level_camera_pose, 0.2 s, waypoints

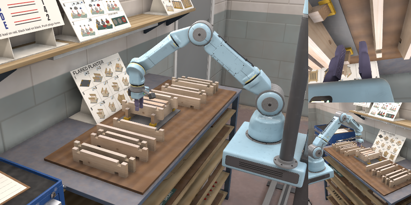R -77 664 1518, 0 100 0, -48 0 -88, 27. Base. Camera 795, 0 39 92, 100 0 0
R481666630500600500452500412027 B500500500

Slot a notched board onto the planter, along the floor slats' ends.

R477668617500600499452499412027
